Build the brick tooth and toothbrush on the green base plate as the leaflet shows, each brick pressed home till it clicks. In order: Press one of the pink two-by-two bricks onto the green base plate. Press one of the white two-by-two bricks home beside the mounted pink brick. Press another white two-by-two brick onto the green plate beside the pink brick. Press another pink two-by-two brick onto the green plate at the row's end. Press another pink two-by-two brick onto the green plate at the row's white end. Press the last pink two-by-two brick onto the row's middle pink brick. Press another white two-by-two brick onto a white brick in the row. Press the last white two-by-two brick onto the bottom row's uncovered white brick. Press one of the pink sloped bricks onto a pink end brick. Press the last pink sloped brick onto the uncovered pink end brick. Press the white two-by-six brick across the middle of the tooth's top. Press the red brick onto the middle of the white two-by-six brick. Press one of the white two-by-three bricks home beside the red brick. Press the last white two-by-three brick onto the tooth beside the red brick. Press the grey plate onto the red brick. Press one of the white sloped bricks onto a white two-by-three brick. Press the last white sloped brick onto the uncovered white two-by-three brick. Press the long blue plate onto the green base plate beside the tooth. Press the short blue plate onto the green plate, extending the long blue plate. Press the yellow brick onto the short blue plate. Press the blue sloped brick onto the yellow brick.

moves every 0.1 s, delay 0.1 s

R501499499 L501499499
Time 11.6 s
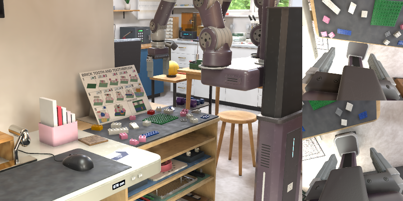C513 R579580748499600500571500570094e608463727 L511577712501600500571500571094e539466677

R505499503500503500500
R512498509500507500500
R522495519500513500500
R532493530500519500500
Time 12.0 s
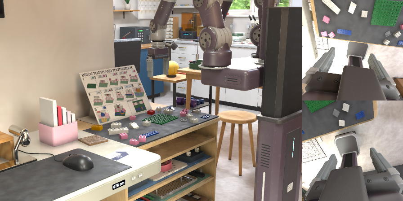C513 R583580751499600500576501565094e609462728 L511577712501600500571500571094e539466677

R533494530500519499500
R526495522501515499500
R515497512501509499500
R506498504
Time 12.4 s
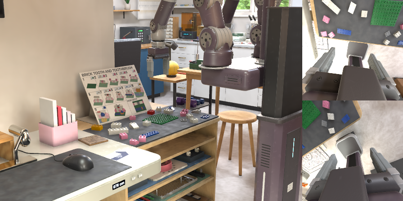C513 R595578762499600500590501544094e616461732 L511577712501600499571500571094e538466677

hold
hold
hold
hold
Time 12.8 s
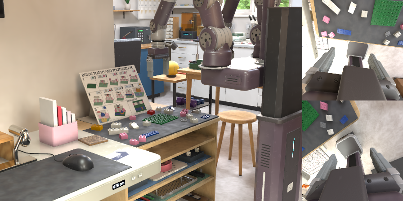C513 R595577763500600500590500543094e617461732 L511577712501600499571500571094e539466677

hold
R501499499
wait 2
B500500499
B502499492
R501499499 B504497480
B507495468
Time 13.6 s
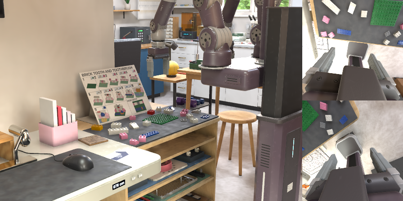C513 R596577763500600500591500543094e617461732 L512577713501600500571500570094e539466678

B510494456
B512492445
B513491436
B515490429
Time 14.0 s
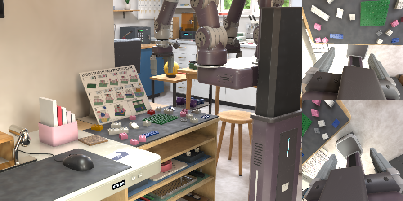C513 R610577769500600500596500528094e628461736 L519577733501600499581500558094e541466697

B516489425
B516489424
B516489426
B515489429
